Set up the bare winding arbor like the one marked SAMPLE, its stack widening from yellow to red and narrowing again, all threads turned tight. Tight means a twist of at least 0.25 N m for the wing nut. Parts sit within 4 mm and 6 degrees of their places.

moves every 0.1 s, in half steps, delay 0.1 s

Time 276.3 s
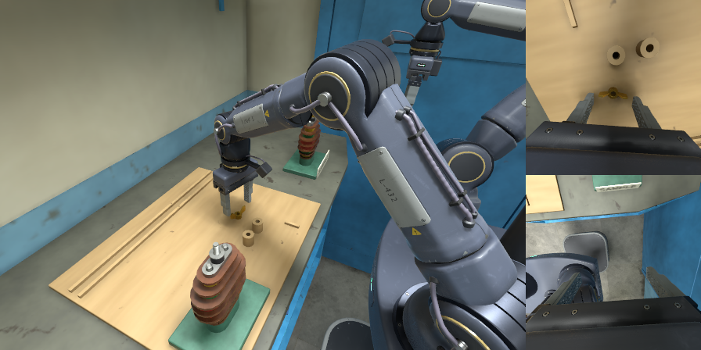C534 R597564430500600500544500590110e666515394 L484622392500600500431500428065e526524338

L501528498
L501520496500500500477
L501512496
hold
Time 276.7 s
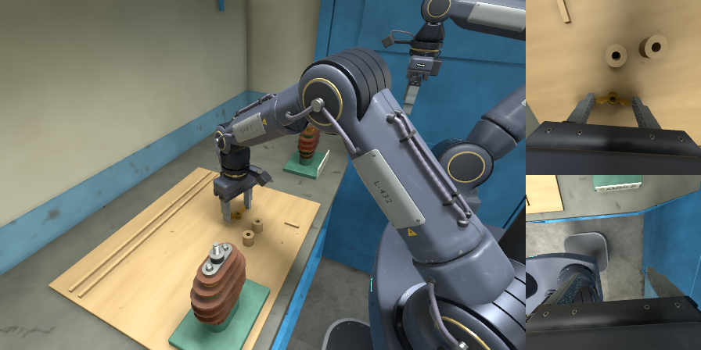C534 R597564430500600500544500590110e666515394 L484628392500600500431500428065e524527339

hold
hold
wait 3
L501486496
L502470492
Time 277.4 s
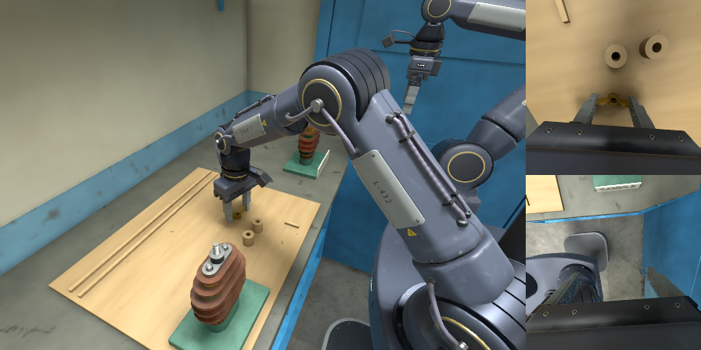C534 R597564430500600500544500590110e666515394 L484628392500600500431500428052e524527340

L501450473
L499434454
L497426439
L497424430
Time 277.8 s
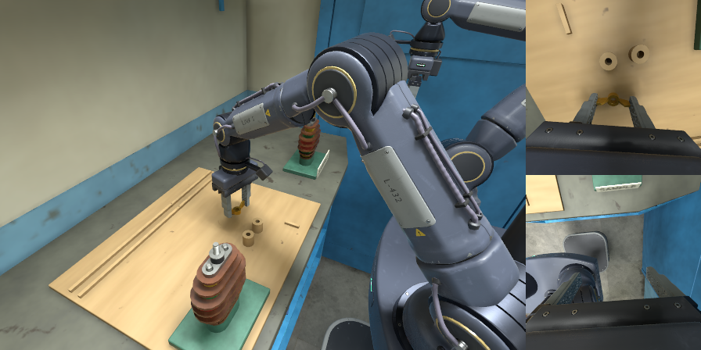C534 R597564430500600500544500590110e666515394 L484619387500600500431500428052e526521333

L498424429
L498424427
L499428425
L497430422
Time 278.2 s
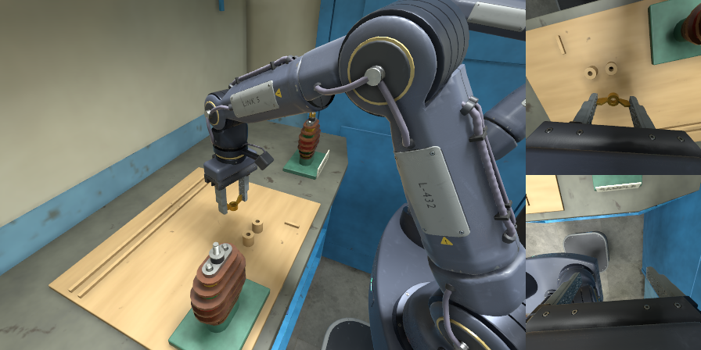C534 R597564430500600500544500590110e666515394 L483603372500600500431500428052e531512319

L497432422
L498434418
L499438416
L498440414
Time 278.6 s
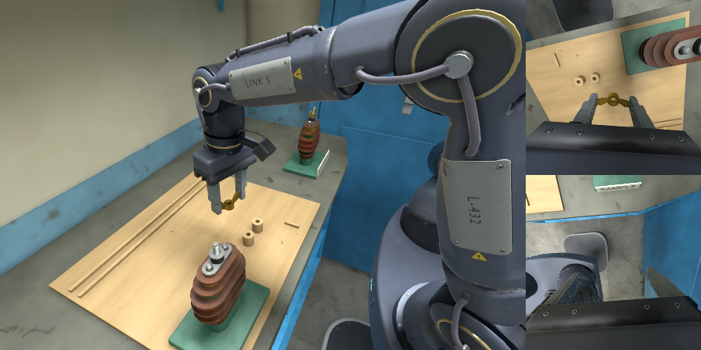C534 R597564430500600500544500590110e666515394 L482588355500600500431500428052e537506304

L496448413
L495456409
L497470410
L498484414
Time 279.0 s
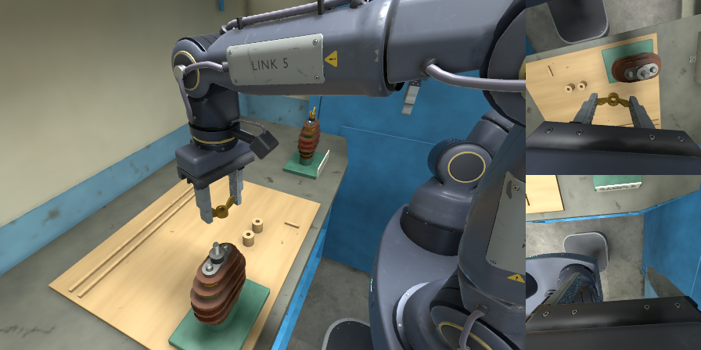C534 R597564430500600500544500590110e666515394 L482577337500600500431500428052e543503291

L498496435
L500504458
L501504484
hold
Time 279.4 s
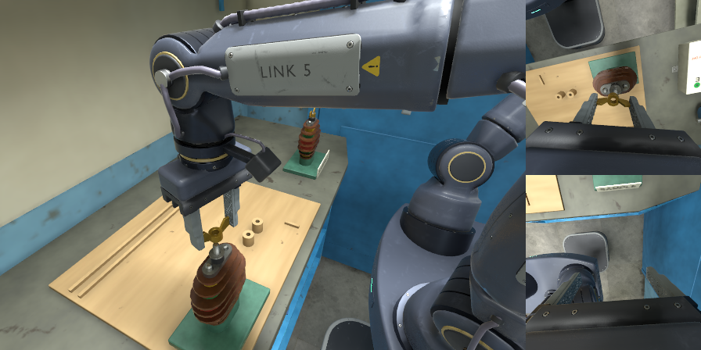C534 R597564430500600500544500590110e666515394 L481576323500600500431500428052e547503284

hold
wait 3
L501500502
hold
hold
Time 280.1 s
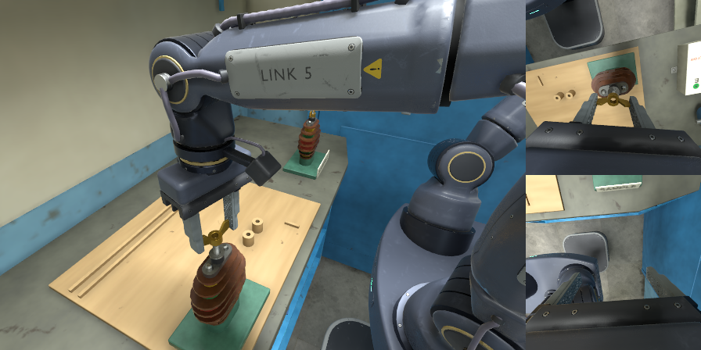C534 R597564430500600500544500590110e666515394 L481576323500600500431500428052e547503284

hold
L501500498
L501504496
L501506496
L501508498
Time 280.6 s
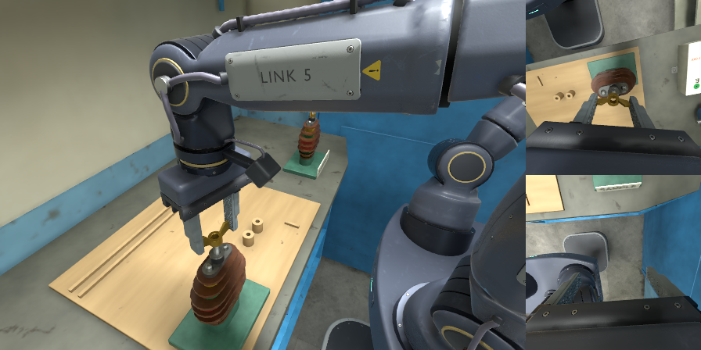C534 R597564430500600500544500590110e666515394 L481577322500600500431500428052e547503284

L500508500
L500508500
L502508499
L502508499
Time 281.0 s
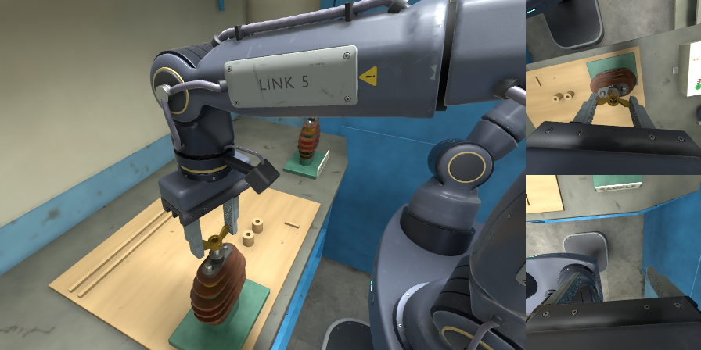C534 R597564430500600500544500590110e666515394 L481579322500600500431500428052e547503284

L502508499
L500508500
L500506500
hold
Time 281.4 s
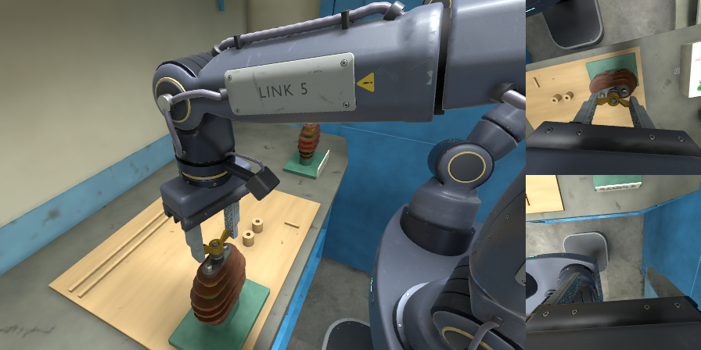C534 R597564430500600500544500590110e666515394 L481580322500600500431500428052e547503284

hold
L500502500502538501500
L502502501502578501500
L502502501499600502500
L502502499500608500500
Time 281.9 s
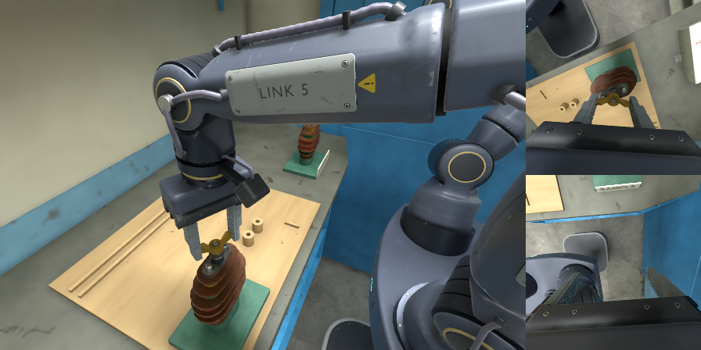C534 R597564430500600500544500590110e666515394 L481580322500600500414500449052e547503284

L502502499500612500500
L502502501500612500500
L502502501500604500500
L502502501499592502511
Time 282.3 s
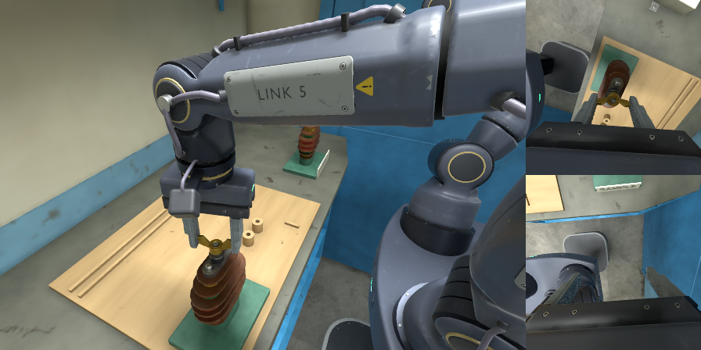C534 R597564430500600500544500590110e666515394 L481581322500600500404500527052e546503283

L502502499500562500500
L502502499500532500500
hold
hold
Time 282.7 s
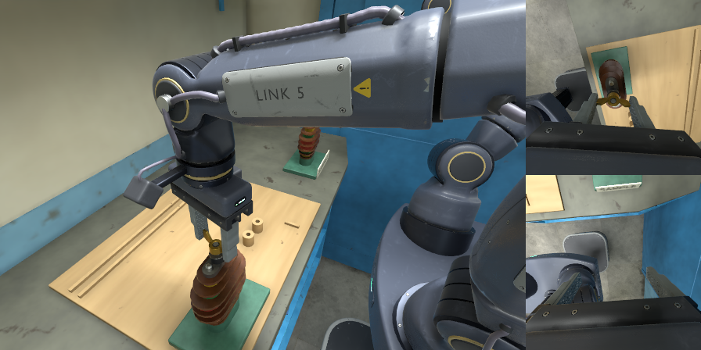C534 R597564430500600500544500590110e666515394 L481581322500600500427500568058e546504282

L500498500
hold
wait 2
L492492485
L485486471
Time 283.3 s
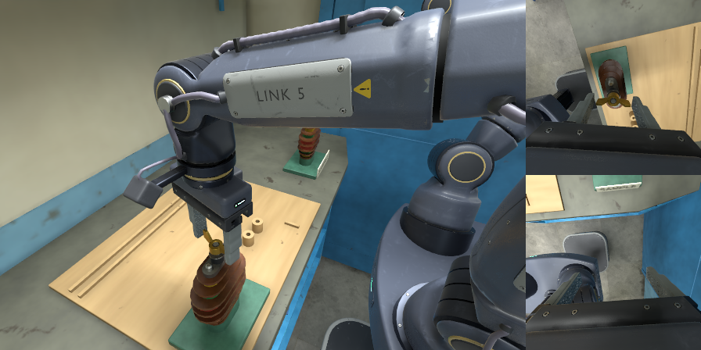C534 R597564430500600500544500590110e666515394 L481581322500600500427500569063e546504282

L498488464
L519496470
L528500498500488500500
L526500526500474500500
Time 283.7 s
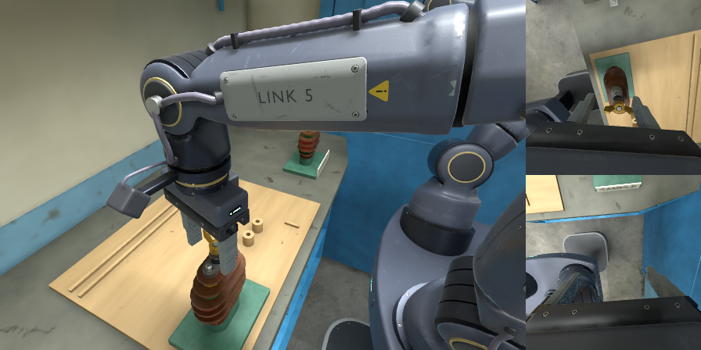C534 R597564430500600500544500590110e666515394 L481579316500600500427500569063e548504279

L529500537500466500500
L536500535500466500500
L541498524500466500500
L540498512501466498500
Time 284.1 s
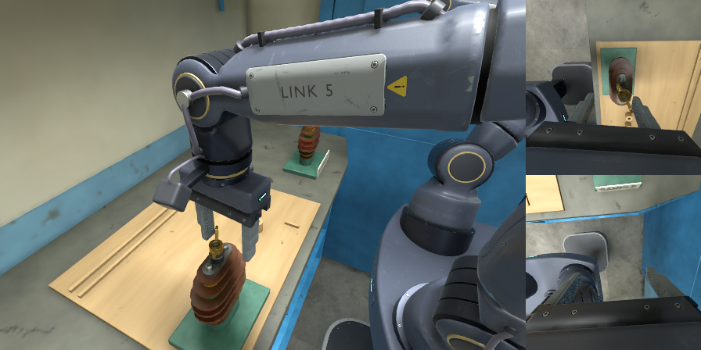C534 R597564430500600500544500590110e666515394 L487579322499600500414499551064e550503279

L538498498502466499500
L535500487501466498500
L523500478500466500500
L510500474500466500500
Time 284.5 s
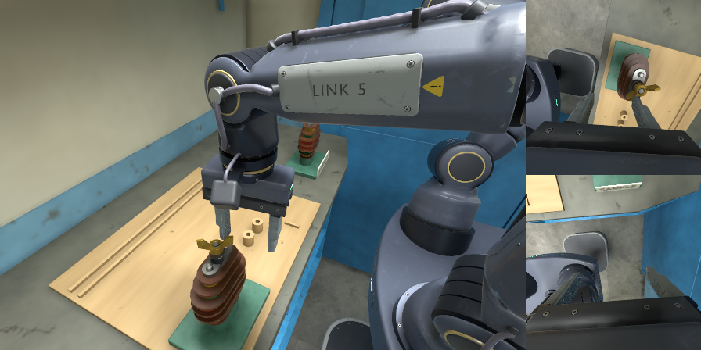C534 R597564430500600500544500590110e666515394 L494579323499600500404499528064e554503275

L495500474501466498500
L484500477501466498500
L472500488500466500500
L465500498498466499500
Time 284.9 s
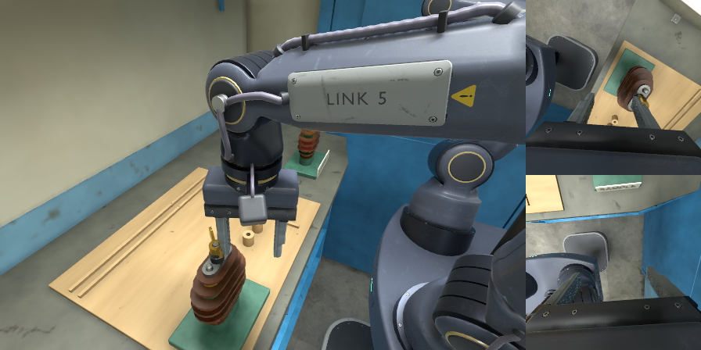C534 R597564430500600500544500590110e666515394 L494579318500600501400500503063e556503274

L463500512498466499500
L463500521499464502500
L470500533499464502500
L482500541499466502500e479500536
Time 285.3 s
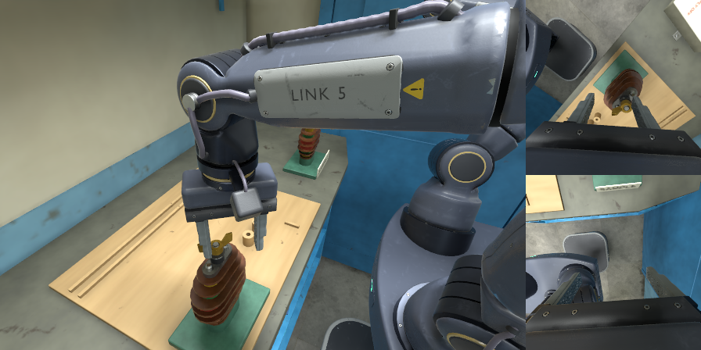C534 R598564430500600500544500590110e666515394 L487579320500600500403500477063e550503279

L493500546501468502500
L505498547502468501500
L516498538502468501500
L523500528500468500500
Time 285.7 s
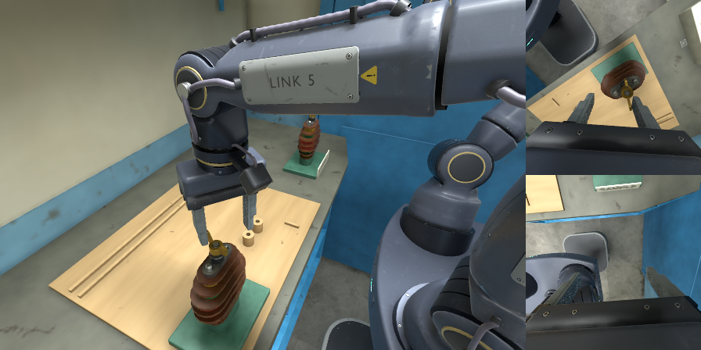C534 R597564430500600500544500590110e666515394 L485579329500600500412500453064e547503285

L530500517500466500500
L532500505500466500500
L527500491502466499500
L520500481502466499500
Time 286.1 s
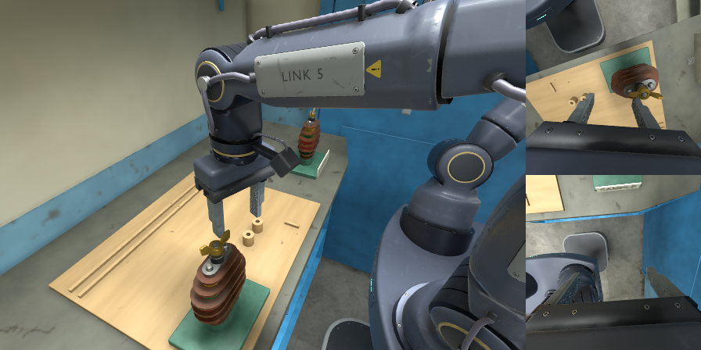C534 R597564430500600500544500590110e666515394 L489580333499600500426499433064e548503285

L508500473501466498500
L496498470498466499500
L481498472500466500500
L471500477500466500500
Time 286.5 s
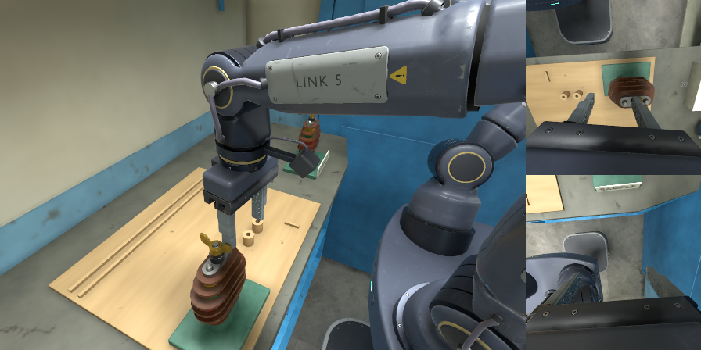C534 R597564430500600500544500590110e666515394 L491580329500600500445500417063e551502281

L459500482500466500500
L455500491500466500500
L455500506499466502500
L457500519499466502500
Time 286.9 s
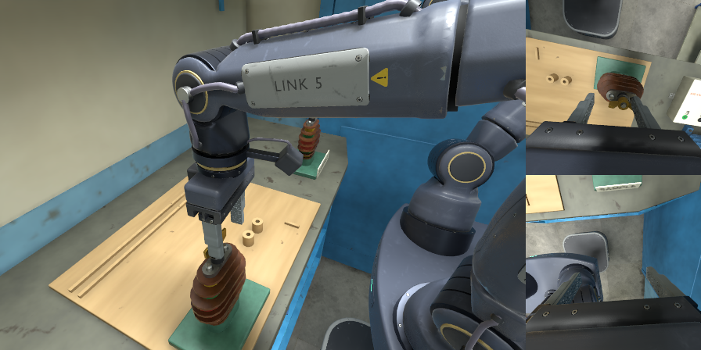C534 R598564430500600500544500590110e666515394 L484580326500600500467501405063e548503284

L467500528500468500500
L477500535500468500500
L492500535499468502500
L503498534501466502500
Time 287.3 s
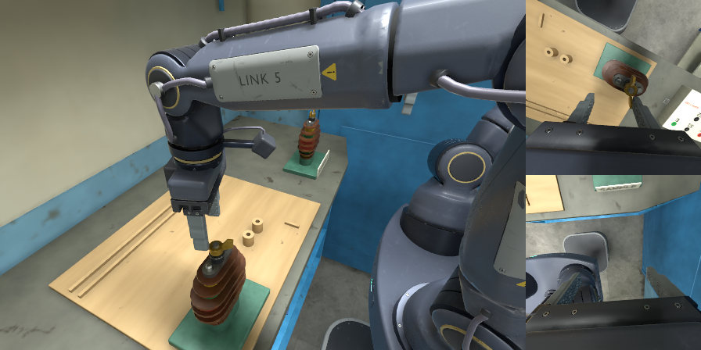C534 R597564430500600500544500590110e666515394 L477580331500600500492500400064e542504292

L515498527502466501500
L522498517500468500500
L527500501500466500500
L528500489502466501500
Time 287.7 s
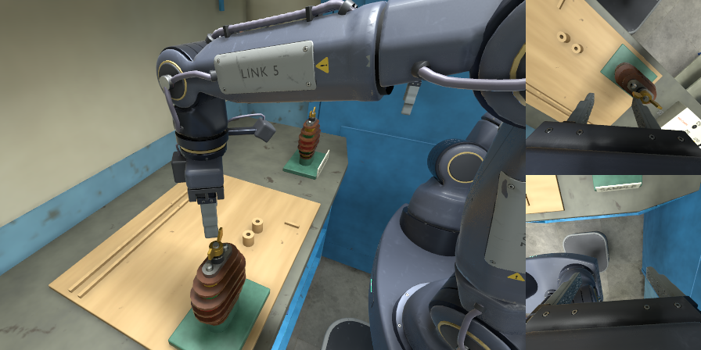C534 R597564430500600500544500590110e666515394 L478580336500600500517500402064e542504295

L521500477502466501500
L512500466500466500500
L501500461501466498500
L492500456499466498500
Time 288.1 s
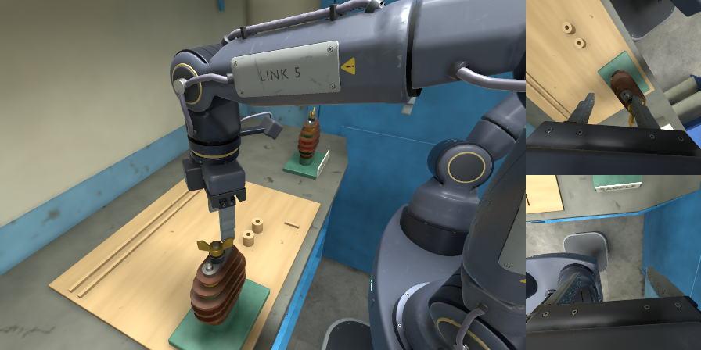C534 R597564430500600500544500590110e666515394 L482580333499600500541501409063e546503291

L479500458498466499500
L468498466500466500500
L459498476500466500500
L456500487500466500500
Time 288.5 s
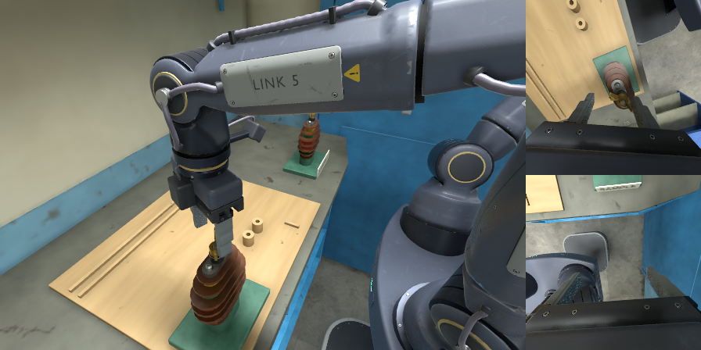C534 R598564430500600500544500590110e666515394 L478580325500600500563500422063e545503290

L460500501499468502500
L466500511499468502500
L476498520499466502500
L484498527499466502500
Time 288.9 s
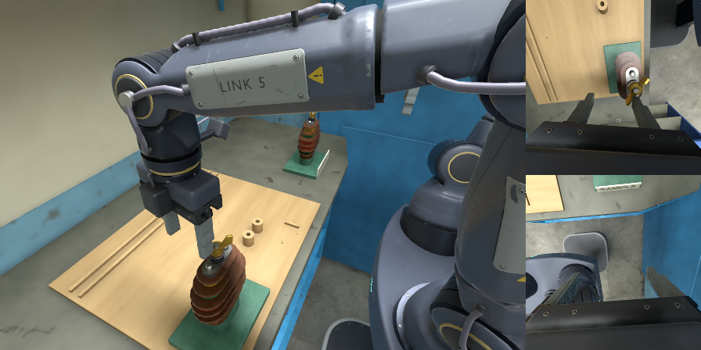C534 R597564430500600500544500590110e666515394 L470580324500600500580500440064e540504295

L501500527502468501500
L512500522502466501500
L525500513502466501500
L532498505500466500500
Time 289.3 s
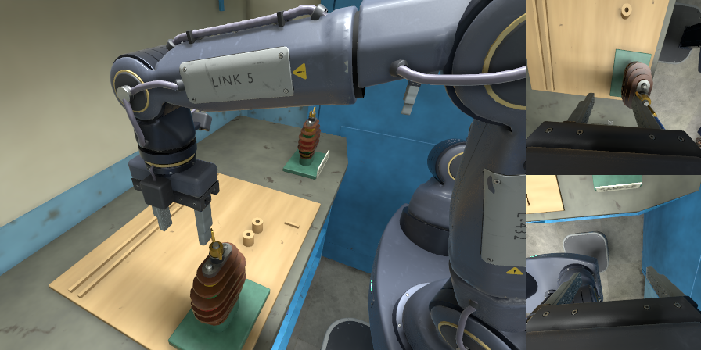C534 R597564430500600500544500590110e666515394 L469580329500600500593500462063e539505299

L534498491500466500500
L533500478500466500500
L530500467501466498500
L524498459501468498500
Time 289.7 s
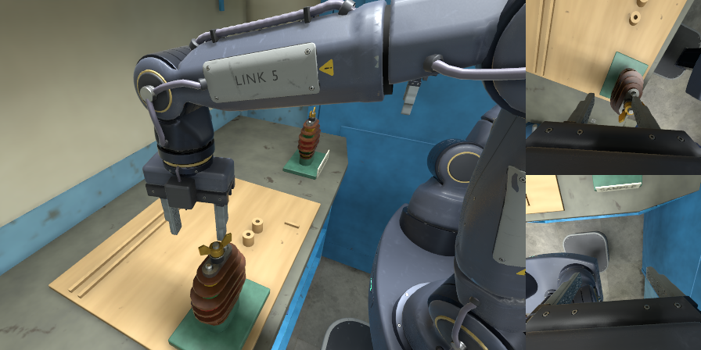C534 R597564430500600500544500590110e666515394 L474580328499600500599501487063e544503296

L513498462500474500500
L508500473500482500500
L515502492
L525504507500498500500
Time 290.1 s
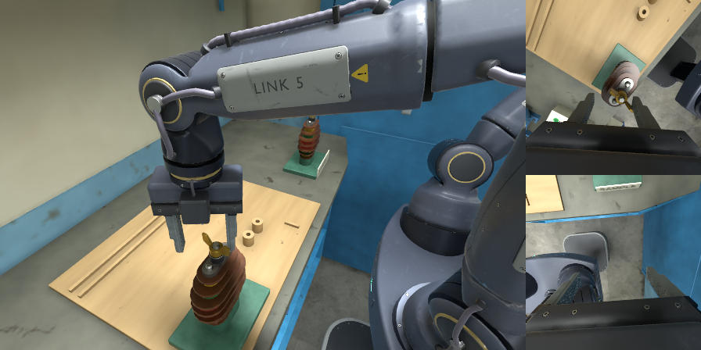C534 R597564430500600500544500590110e666515394 L478580321499600500600501507063e548502291

L520502510
L510500503
hold
L501500498500500500467
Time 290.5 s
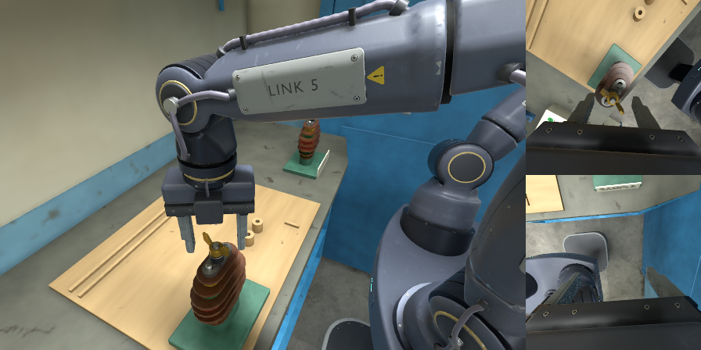C534 R597564430500600500544500590110e666515394 L481581322499600500600501508063e549502289

hold
hold
hold
hold
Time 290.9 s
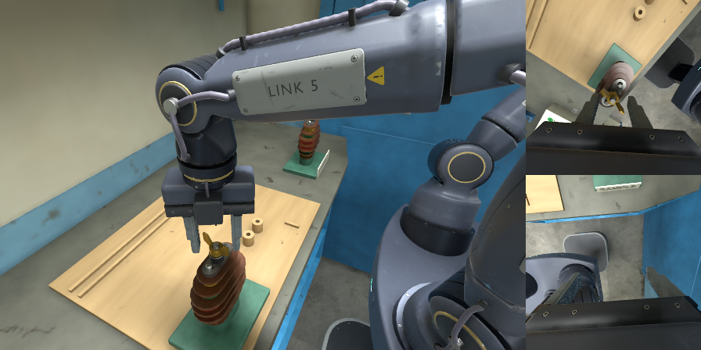C534 R597564430500600500544500590110e666515394 L481581322499600500600501508041e549502289

hold
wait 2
L502500501500542500500
L502500501500584500500
L502498501500600500500
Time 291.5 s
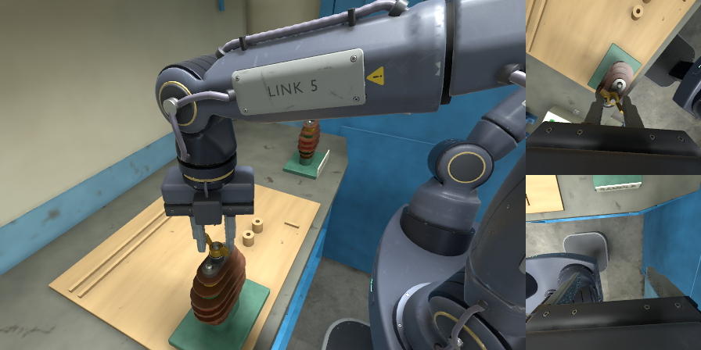C534 R597564430500600500544500590110e666515394 L481581322499600500600501496031e549502289

L502498501500602500500
L502498501500602500500
L502500501500604500500
L502500499500602500500
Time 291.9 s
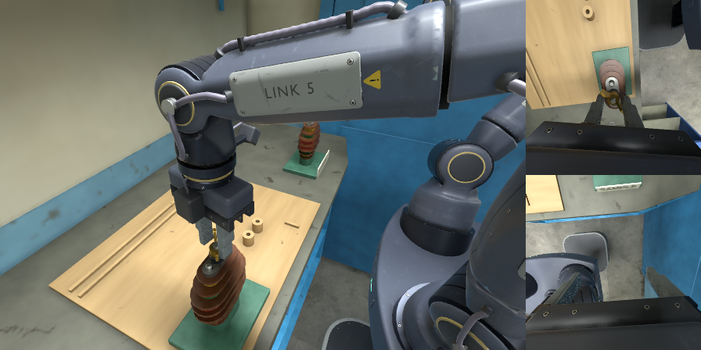C534 R597564430500600500544500590110e666515394 L481581322499600500571501429031e548502287

L502500499500596500497
L502498499498570499509
L502498499498546499500
L502498499500532500510
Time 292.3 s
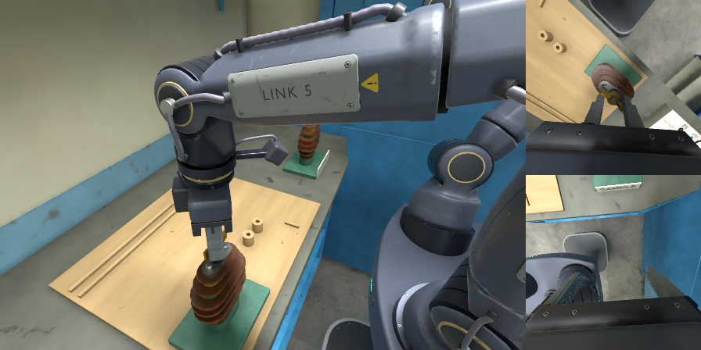C534 R597564430500600500544500590110e666515394 L481581322500600500512500401030e548503286

L502500499500528500500
L501500498500528500492
L500500500500528500500
L500498500500528500500
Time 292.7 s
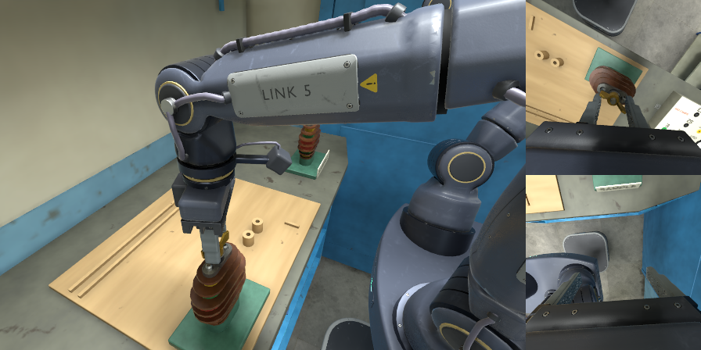C534 R597564430500600500544500590110e666515394 L481581322500600500489500401040e547503285

L502498499500528500500
L502498499500528500500
L502498499500526500500
L502498499500522500500
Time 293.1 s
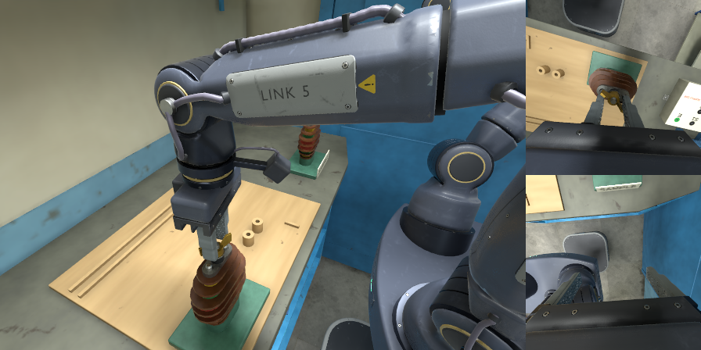C534 R597564430500600500544500590110e666515394 L481581322500600500470500405031e547503285

L502498499500514500500
L502498499500512500500
L502498499500512500500
L502498499500512500500
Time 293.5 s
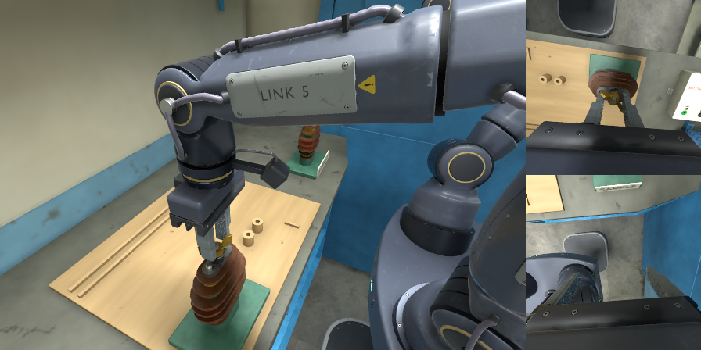C534 R597564430500600500544500590110e666515394 L481581322500600500459500409031e547503285

L502498499500512500500
L502498499500498500500
hold
hold
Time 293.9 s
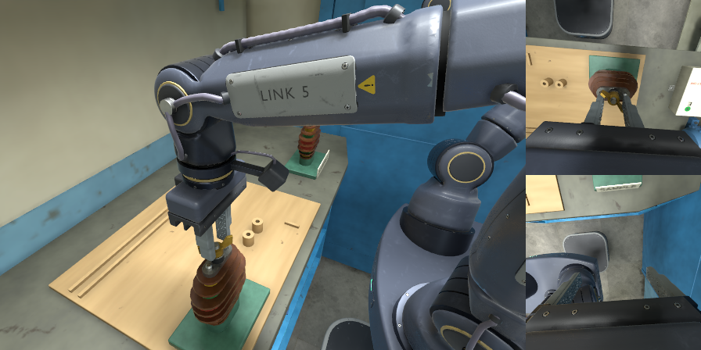C534 R597564430500600500544500590110e666515394 L481581322500600500456500410030e547503285

hold
hold
L501486498
L501472498
L502452499
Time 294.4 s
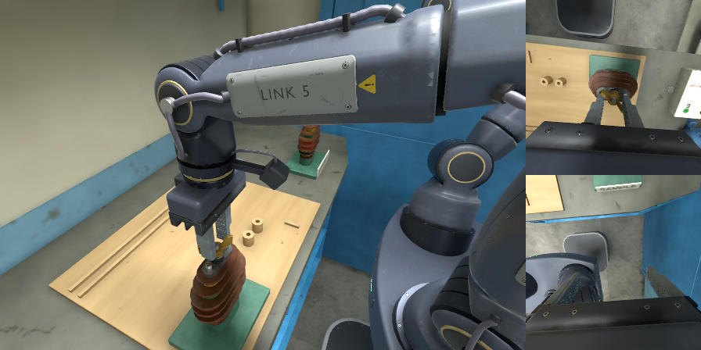C534 R597564430500600500544500590110e666515394 L481581322500600500457500410030e547503285

L507438498500500500519
L523434494
L539434488500500500540
L555434482
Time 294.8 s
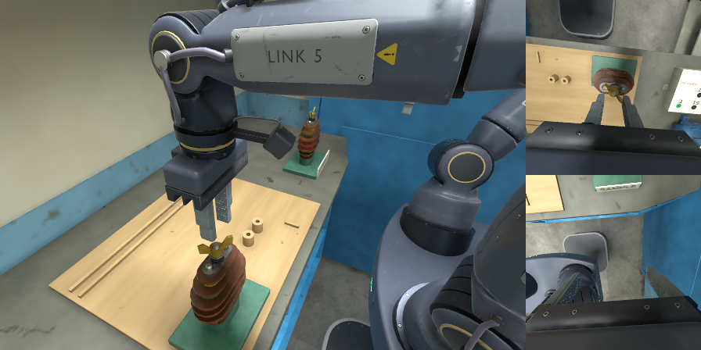C534 R597564430500600500544500590110e666515394 L483569322500600500457500410032e550503282

L564436481
L566448481
L562462480
L548480485
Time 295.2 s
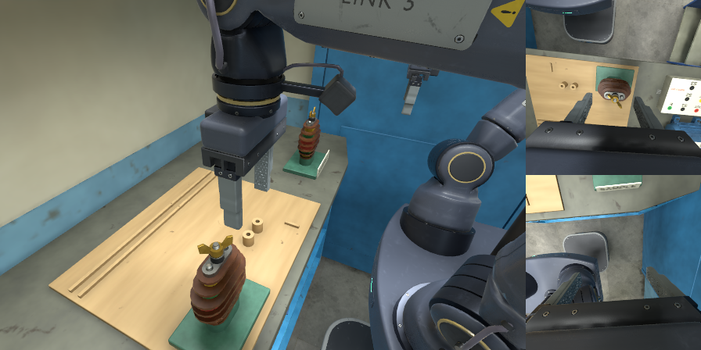C534 R597564430500600500544500590110e666515394 L495556318499600500457500410070e558503272

L532494490
L516500496
hold
hold
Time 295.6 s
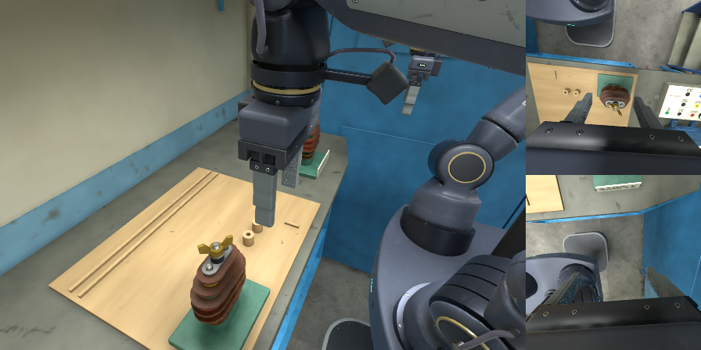C534 R597564430500600500544500590110e666515394 L503554316500600500457500410070e562505266

hold
hold
hold
hold
